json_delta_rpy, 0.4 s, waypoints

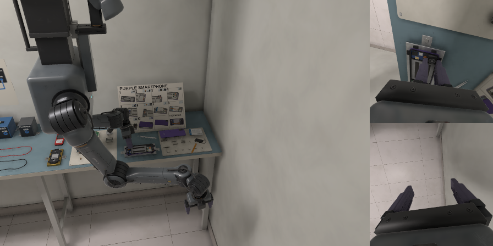R 515 -317 56, 11 24 -97, 99 5 13, 94. L 236 219 31, 13 -12 -98, 1 99 -12, 20. Base. Camera 239 -1137 1106, 19 80 -56, 98 -21 3

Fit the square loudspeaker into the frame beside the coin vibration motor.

{"right": {"position": {"x": 0.0, "y": 0.1, "z": 0.0}}, "left": {"grip": 0.37}}
